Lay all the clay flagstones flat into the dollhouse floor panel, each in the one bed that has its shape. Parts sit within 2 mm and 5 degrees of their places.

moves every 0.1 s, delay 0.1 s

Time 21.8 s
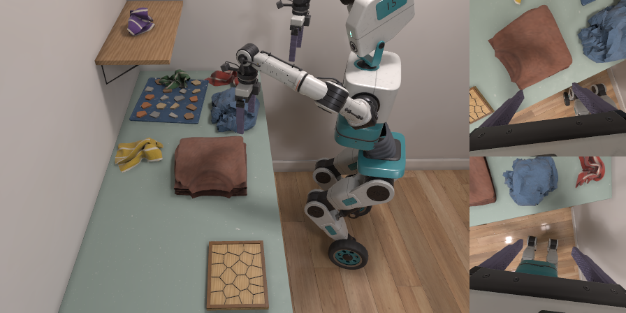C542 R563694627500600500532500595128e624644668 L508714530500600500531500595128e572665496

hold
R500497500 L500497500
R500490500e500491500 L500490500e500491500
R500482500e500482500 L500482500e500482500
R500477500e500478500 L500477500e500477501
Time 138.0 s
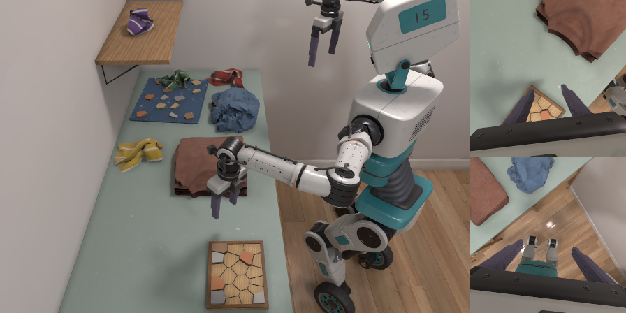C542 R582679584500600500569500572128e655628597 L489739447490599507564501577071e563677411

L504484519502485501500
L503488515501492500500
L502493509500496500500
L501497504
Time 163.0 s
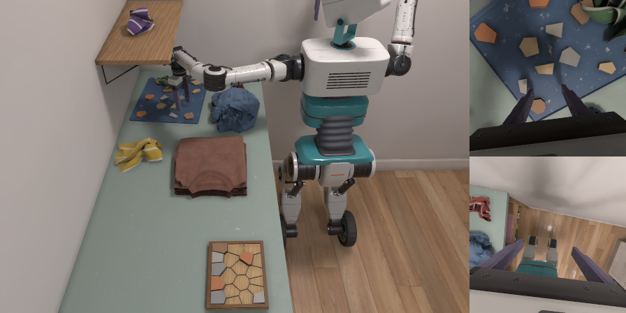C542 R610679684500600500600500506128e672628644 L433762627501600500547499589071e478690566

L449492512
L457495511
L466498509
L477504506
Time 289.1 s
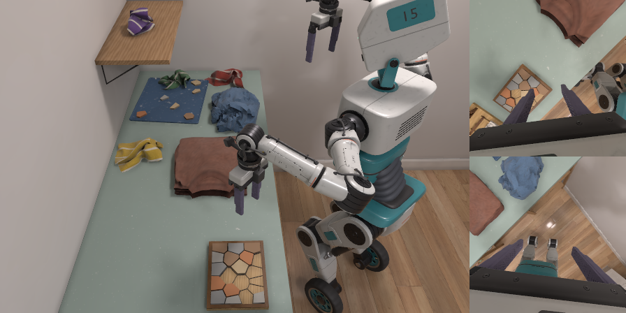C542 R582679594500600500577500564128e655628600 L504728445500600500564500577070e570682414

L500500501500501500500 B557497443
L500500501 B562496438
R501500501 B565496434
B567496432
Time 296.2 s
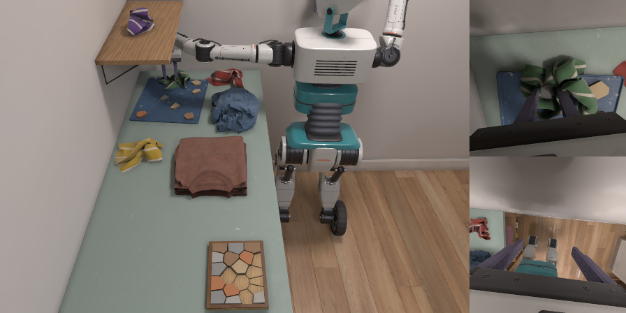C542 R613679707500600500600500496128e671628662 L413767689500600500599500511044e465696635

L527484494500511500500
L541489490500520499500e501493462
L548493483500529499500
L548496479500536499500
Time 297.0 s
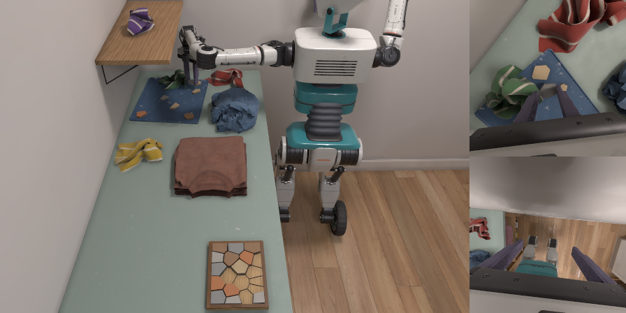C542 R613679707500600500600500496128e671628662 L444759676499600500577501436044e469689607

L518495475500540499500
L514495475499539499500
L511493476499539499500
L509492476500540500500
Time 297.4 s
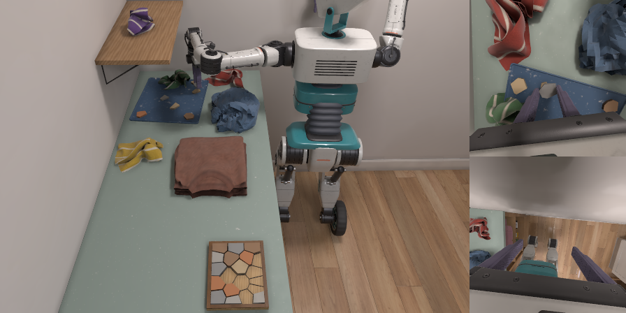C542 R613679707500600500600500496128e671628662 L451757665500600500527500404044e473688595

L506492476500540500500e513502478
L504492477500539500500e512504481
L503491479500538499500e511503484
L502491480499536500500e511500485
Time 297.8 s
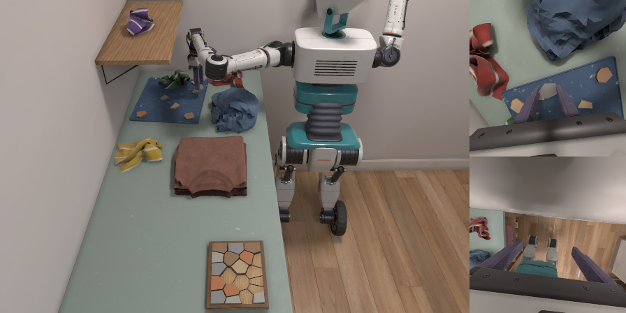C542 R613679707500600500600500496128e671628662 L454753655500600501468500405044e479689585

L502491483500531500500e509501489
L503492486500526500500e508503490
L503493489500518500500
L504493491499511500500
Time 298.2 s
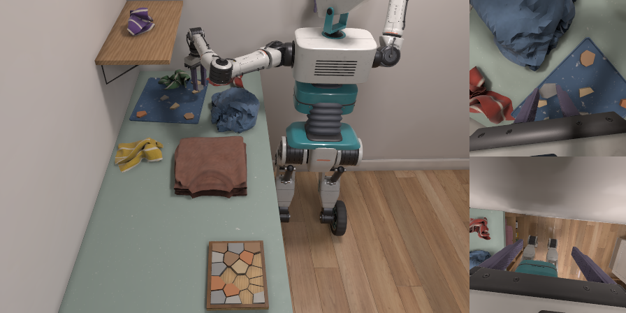C542 R613679707500600500600500496128e671628662 L455750648500600501431500428044e484689579

L503496495499506499500
L501499499
hold
hold
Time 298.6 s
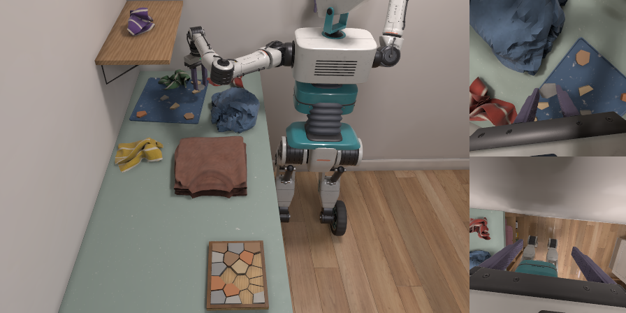C542 R613679707500600500600500496128e671628662 L456748647501600500425500433044e485689578

hold
hold
L500500499
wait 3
B498500503
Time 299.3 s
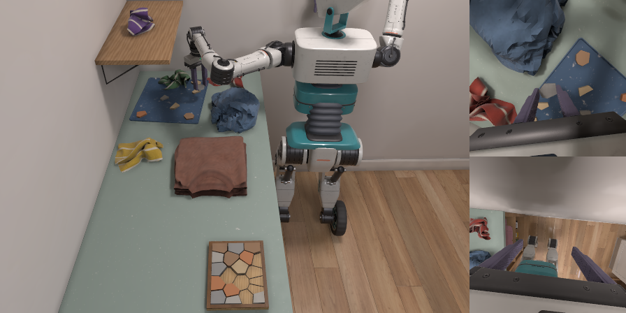C542 R613679707500600500600500496128e671628662 L456748646501600500425500433044e485689578

B492500510
B483500521
L499500498501500500500 B473499532
R499499498 L499500497 B465499543
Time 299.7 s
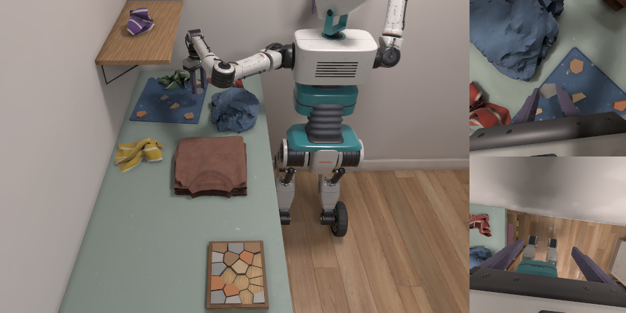C542 R609679703500600500600500501128e669628661 L454748635500600499428500430044e486689571

B459498552
L500500499 B453497560
B447497566
R500500499 B442496572
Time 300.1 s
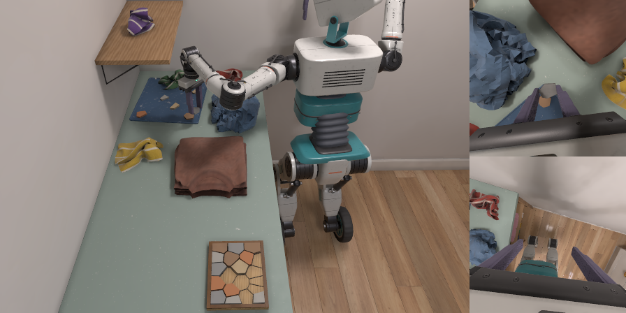C542 R595679684500600500599500517128e662628653 L454748591501600500441500419044e495689536

L500500499 B440496576
B439496578
B438496578
B439495576
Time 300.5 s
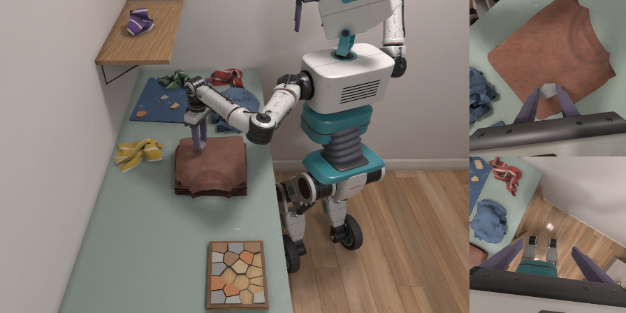C542 R581679653500600500592500540128e654628639 L465748530500600501461501408044e518689487

B441495574
B445496570
R500500501 L500499501499500500500 B450497564
B455498556
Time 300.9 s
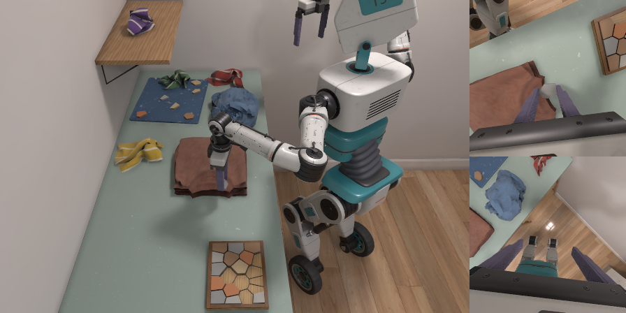C542 R575679622500600500581500559128e649628625 L489748477500600501483501402044e551689446

L500500501 B462498547
B470499538
R500501502 B478500528
L499500502 B487500517
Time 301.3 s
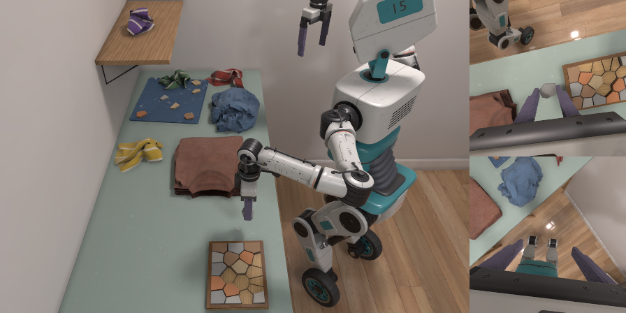C542 R575679603500600500572500569128e648628614 L510748447500600500496500400044e578689423

R500500501 L499500502
hold
L499500501
hold
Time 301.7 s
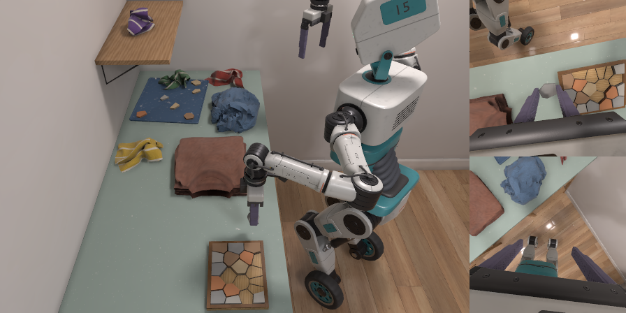C542 R575679601500600500571500570128e648628612 L512748445500600500498500400044e583689419

hold
hold
L500500499500499500500
L498501495500494500500
L496502491500488500500
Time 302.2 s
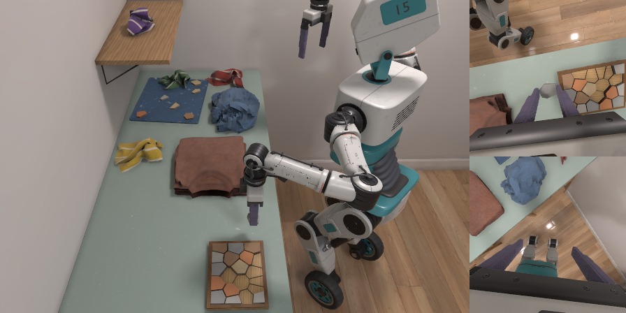C542 R575679601500600500571500571128e648628613 L512748444500600500498500400044e583689419

L496502490500480500500
L496502490500473500500
L497502489499467500500
L497502489499464500500e500499500
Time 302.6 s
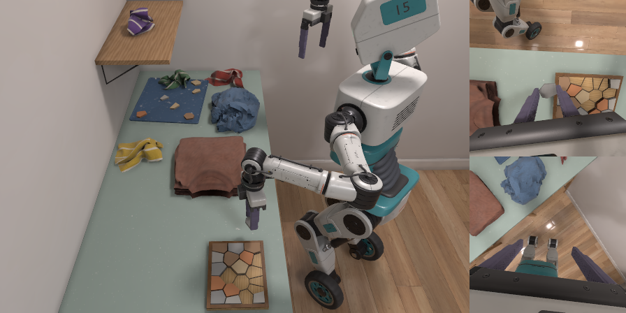C542 R575679601500600500571500571128e648628613 L511749440501600500527500404044e582688419

L497502490500462501500
L497502491500462501500
L497502490500462500500
L498502490500462499500
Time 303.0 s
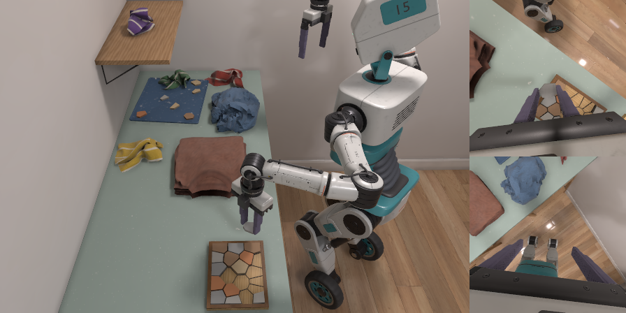C542 R575679601500600500571500571128e648628613 L510750435500600500574500433044e583687419

L498502491500462500500
L498501491499462500500e500500500
L498501490500462500500e499501500
L498502490500462500500
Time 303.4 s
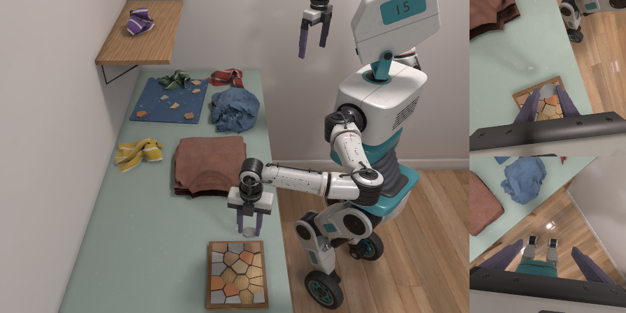C542 R575679601500600500571500571128e648628613 L509751431500600500599500485045e583685419

L498502490500462500500
L498501491500462500500
L498502491500462500500
L499502490499462500500
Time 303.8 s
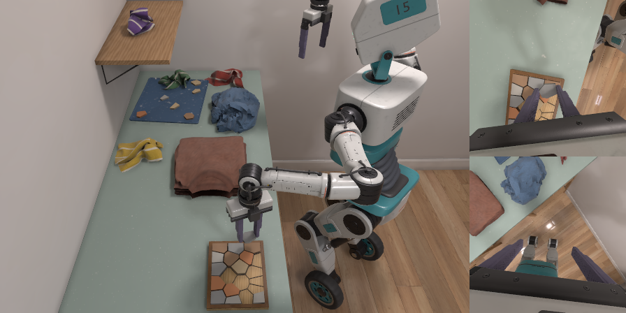C542 R575679601500600500571500571128e648628613 L508752427500600501591500542044e582684420

L499502490499462500500
L498501490500462500500
L498501489500462500500e499500500
L498502489500462500500
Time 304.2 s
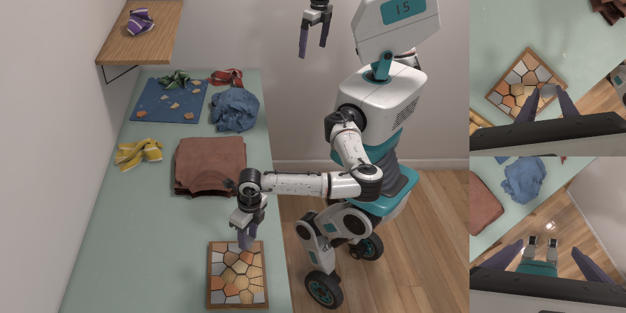C542 R575679601500600500571500571128e648628613 L507752423500600500553500585044e582682420

L499502490500462500500
L499501490500462500500
L499501489500462500500
L499502489500462500500
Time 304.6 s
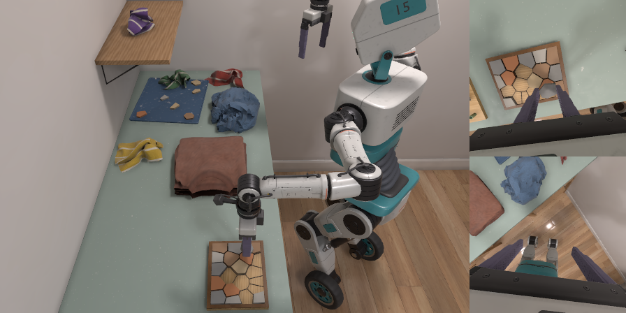C542 R575679601500600500571500571128e648628613 L506753418500600500498500600044e581681420

L499502489500462500500
L499501489500462500500
L499501489500462500500
L499501488499462500500
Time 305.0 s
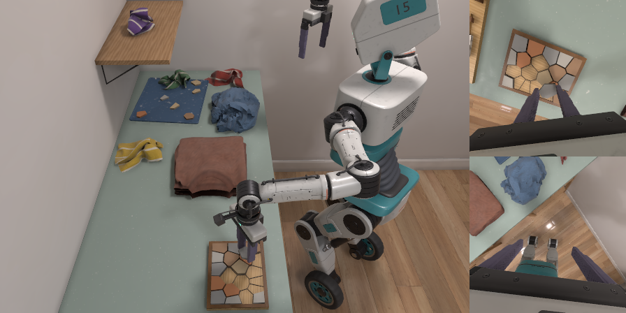C542 R575679601500600500571500571128e648628613 L506754413500600500443500582044e580679421

L499501488499462500500
L499501488500463500500
L499501488500463501500
L499501488500462501500
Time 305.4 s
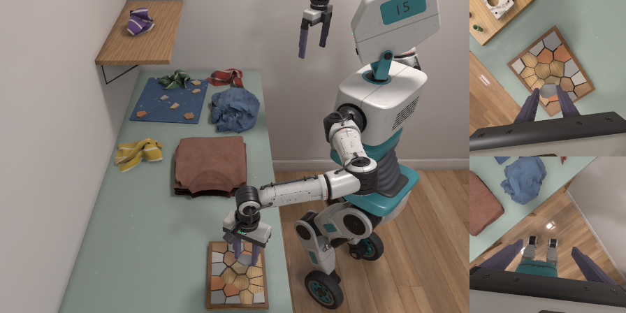C542 R575679601500600500571500571128e648628613 L506754408500600500408500538044e579677421

L500501488500462500500e496500500
L500502488500462500500
L500502487499462500500
L500501487499462500500
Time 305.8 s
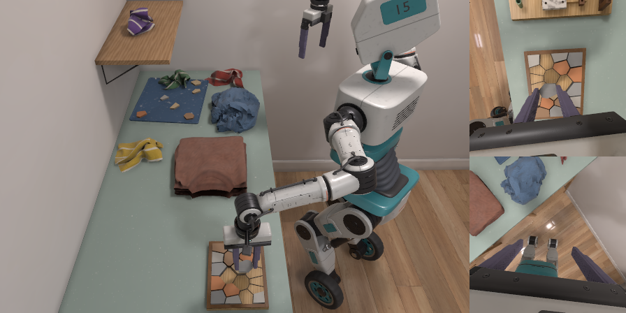C542 R575679601500600500571500571128e648628613 L505755403500600500402500482044e577676422

L500501487500462500500
L500501486500462500500
L499502486500462500500
L500502485500462500500
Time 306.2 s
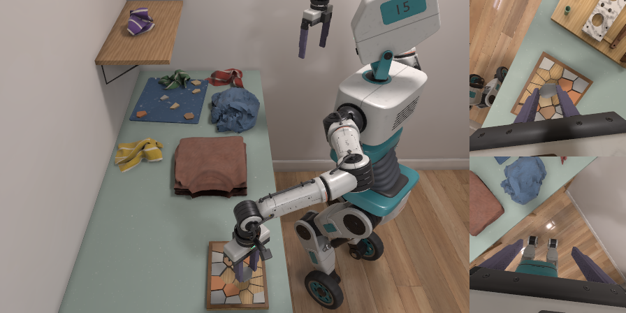C542 R575679601500600500571500571128e648628613 L505756397500600500428500431044e575675422

L500502485499463500500
L500502485499464500500
L500503486500468501500
L501505486500474501500
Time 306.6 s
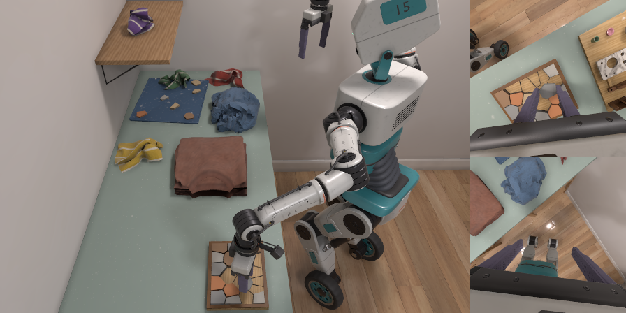C542 R575679601500600500571500571128e648628613 L505756390501600500476500403044e571675423

L501509488499483500500
L501512491499491500500
L500511495
L500507498
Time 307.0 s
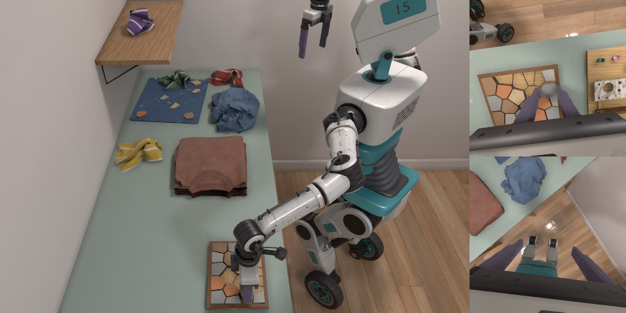C542 R575679601500600500571500571128e648628613 L506760385500600500505500400044e569677423

L500504500
hold
hold
hold
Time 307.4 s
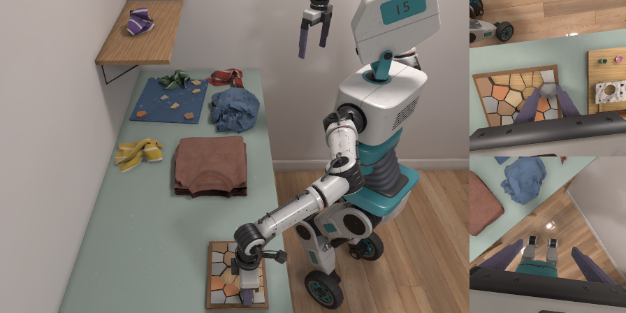C542 R575679601500600500571500571128e648628613 L506762385500600500505500400044e569678422

hold
hold
hold
hold
hold
L499500501
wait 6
L500502500
L500504500
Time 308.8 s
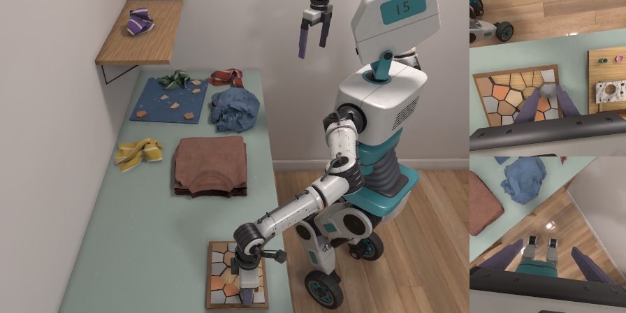C542 R575679601500600500571500571128e648628613 L506762385500600500505500400044e569678422

L500505500
L500505500
L500505500
L500504500
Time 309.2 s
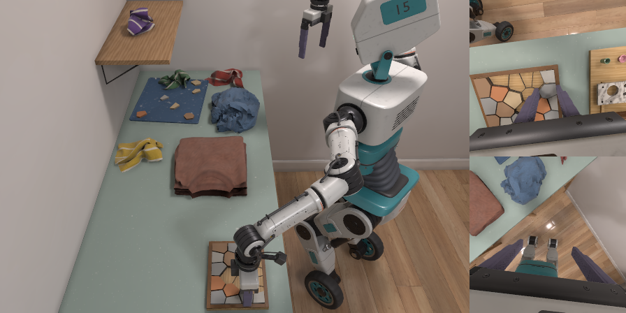C542 R575679601500600500571500571128e648628613 L506765385500600500505500400044e568678422

L500503500
hold
hold
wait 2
L500501500501500499510
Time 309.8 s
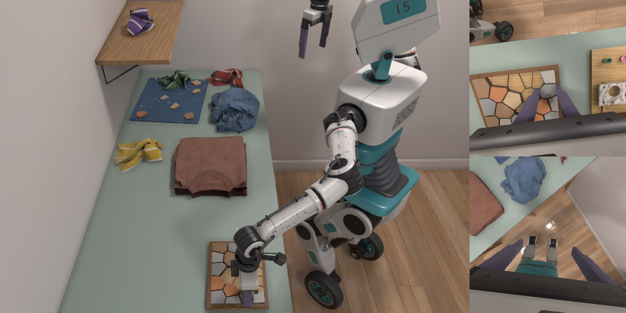C542 R575679601500600500571500571128e648628613 L506765385500600500505500400044e568679422

L500501500501500499506
L500501500500500500500
hold
hold
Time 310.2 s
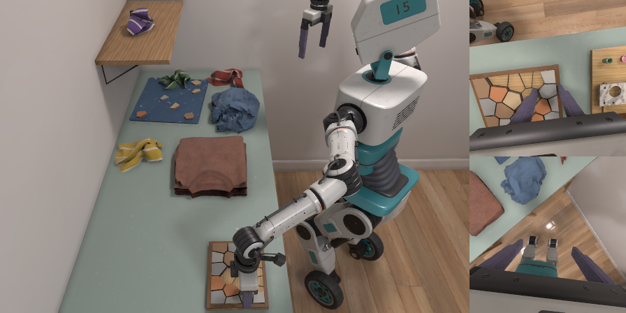C542 R575679601500600500571500571128e648628613 L506766385500600500505500400054e568679422

hold
L500495500
L500486501
L501476507500504500530
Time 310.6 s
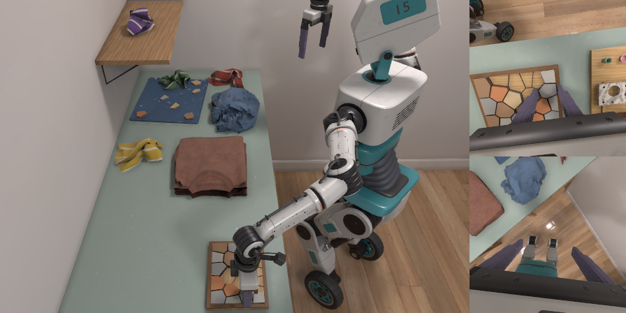C542 R575679601500600500571500571128e648628613 L505764385500600500505500400050e568679422

L502470517500509500500
L503468529500516500500
L505469540501523500500
L505471547501528500500
